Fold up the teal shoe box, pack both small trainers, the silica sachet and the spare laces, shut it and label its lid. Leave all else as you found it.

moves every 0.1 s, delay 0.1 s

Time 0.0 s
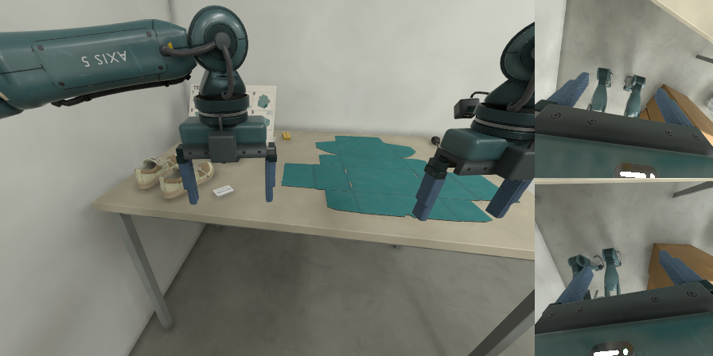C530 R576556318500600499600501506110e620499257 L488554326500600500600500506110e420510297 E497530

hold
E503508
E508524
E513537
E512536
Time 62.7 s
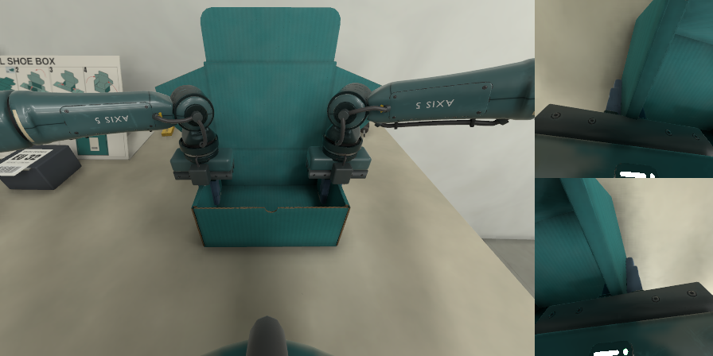C539 R537590341501600501600499501009e597515300 L471591341500600500600500502009e408528303 E500539

R500526500
hold
hold
R500512500500500501526 L500503500500500500527
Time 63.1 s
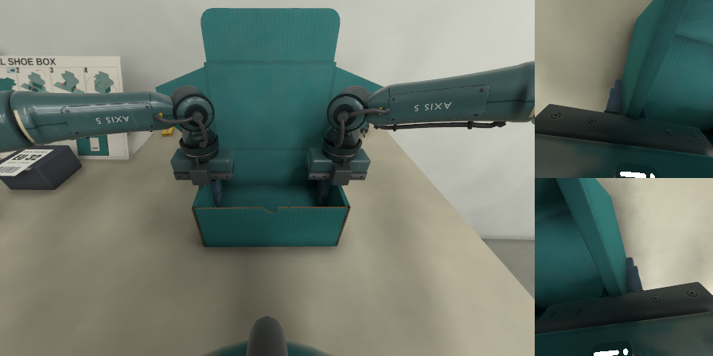C539 R537591341500600500600500501009e597515301 L471591341500600500600500502009e408528303 E500539

R500502500 L500501500
R500499500 L499500500
R500497500 L499498500
R500492500e499492498 L499487500
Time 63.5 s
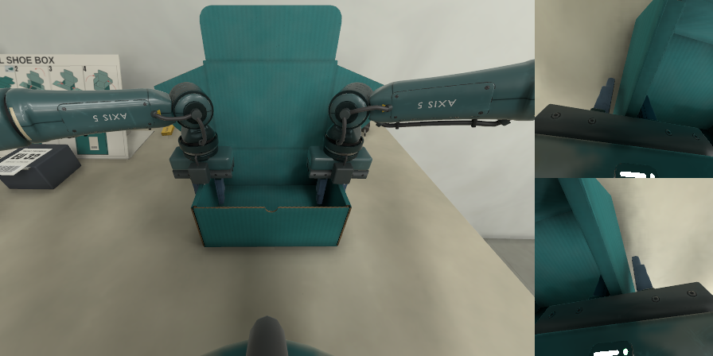C539 R537590340500600500600500501032e597515299 L471590340500600500600500502035e407527302 E500539

R500485500 L499473500
R500480500 L500460500
R500480500 L500454500e503478495
R500477500 L499451499500499500500e504476494
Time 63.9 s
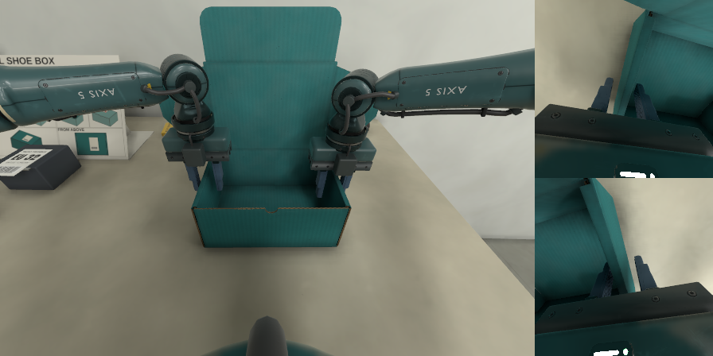C539 R537584340499600500600501501035e598512298 L471577340500600500600500502036e407523301 E500539

R500473500 L498453498500496500500e503478493
R500470500 L494469493500487500500
R500470500 L490486488500477500500
R500470499 L487497485499471500500
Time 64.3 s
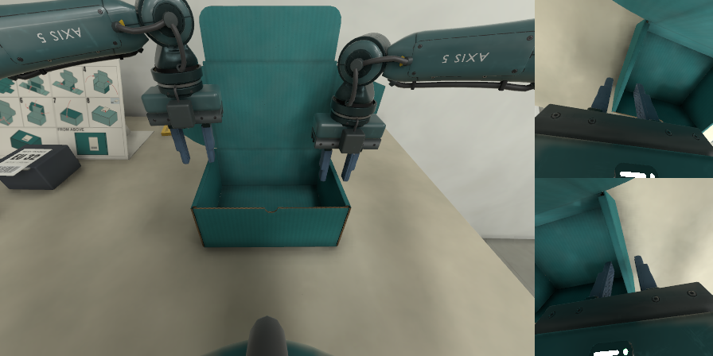C539 R537571340499600500600501501035e598508295 L470560338500600501599500516036e408514298 E500539

R501472498500502500500 L487501484499468500500
R505479494500506500500 L487502484500468500500
R509487488499509500500e507490488 L487501484500468500500
R513494483499513500500 L487501484500468500500e486495485
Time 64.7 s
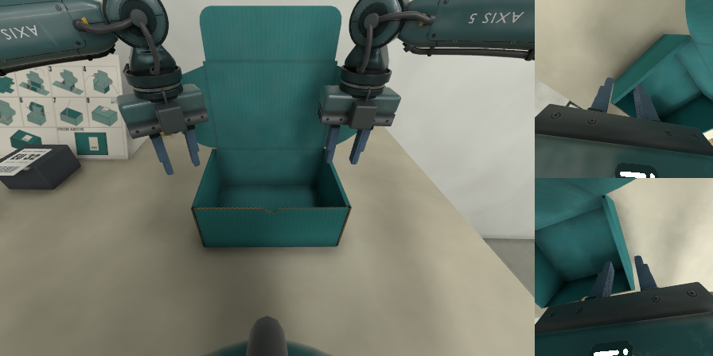C539 R538561338499600500600501495035e598504292 L464560331500600500581500559036e401513293 E500539

R515499480500517500500 L487501484500468500500e486495485
R517502478500518500500 L487502484500467500500e486497485
R517502478500518500500 L486502484499467500500e486498485
R517502478499518500500 L487501483499468500500
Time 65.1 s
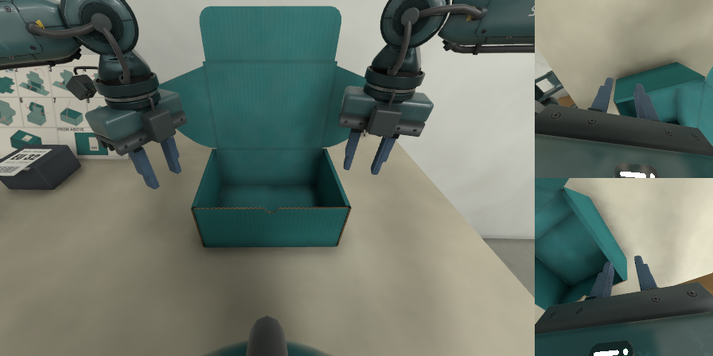C539 R545560329499600500595501470035e605501285 L458560324500600500544500590036e395511286 E500539

R516501478499518500500 L487501483500468500500
R517502477500518500500 L487501484500468500500
R517502477500518500500 L487501484500468500500
R517501478499518500500 L487501484500468500500e488500482
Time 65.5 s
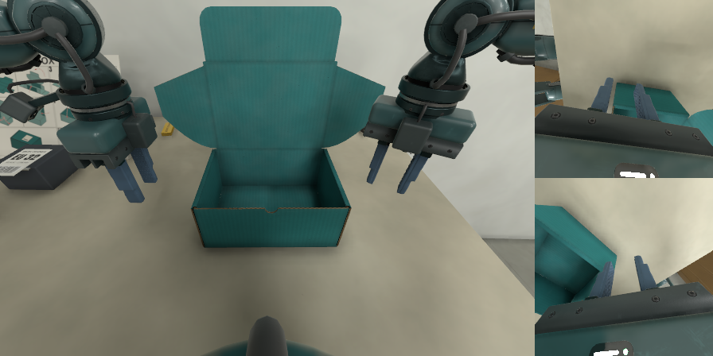C539 R553561319499600501584501445035e614502277 L452561317500600500497500600036e389511279 E500539

R517502479499518500500 L487501484500468500500e488499481
R516502480500517500500 L487501484500467499500
R514501482500515500500 L487501485500468499500
R510501486499511500500 L489501487499474500500
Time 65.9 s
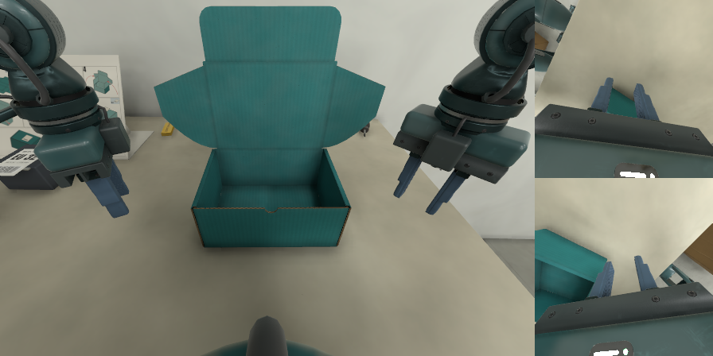C539 R560561310499600501566501425035e621505268 L447561310501600500450500587036e383512271 E500539

R507501491499507499500 L492501490499481500500
R504501495500504499500 L496501495500490500500
L498500499500497501500
L500500500
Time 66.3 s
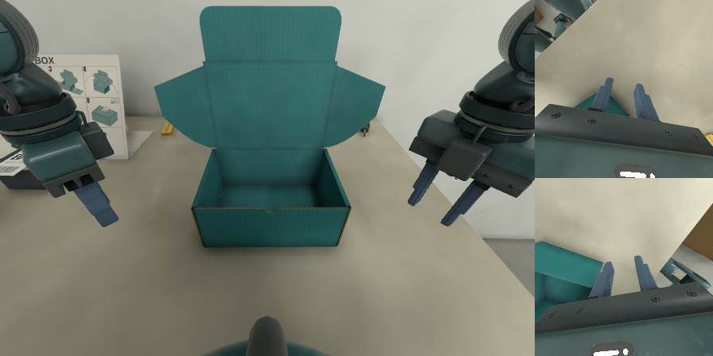C539 R562561307500600501559500419035e624507264 L444561307501600500431500573036e380514267 E500539

hold
L500500500
R500497500e500499501 L500497500e500495499
R500491500e501493501 L500492500e500490499
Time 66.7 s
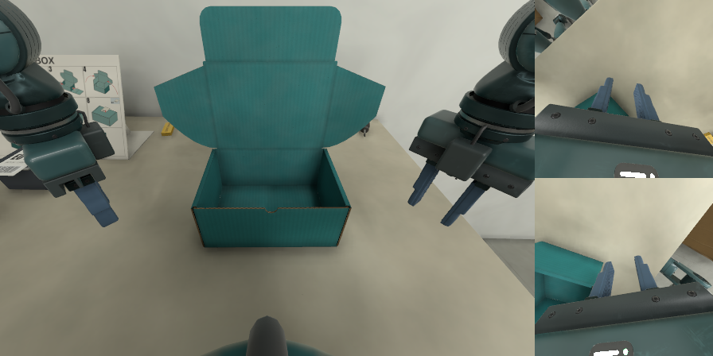C539 R562561307500600500559500419035e624507264 L444561307500600500431500573036e380514267 E500539

R500485500e500486501 L500486500e500485499
R500481500e500481500 L500481500e500482500
R500476500e500479500 L500476500e500479500
R500474500e499477500 L500473500e500477499
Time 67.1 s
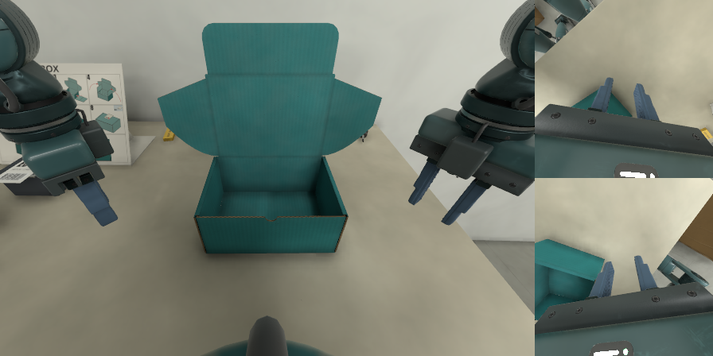C539 R562561307500600500559500419035e625509264 L444561307500600500431500573036e381514267 E500539

R500477500e500478500 L500476500e500478499
R500479500e500479500 L500480500e500480500
R500480500e500480500 L500480500e500480500
R500481500e500480500 L500481500e500480500
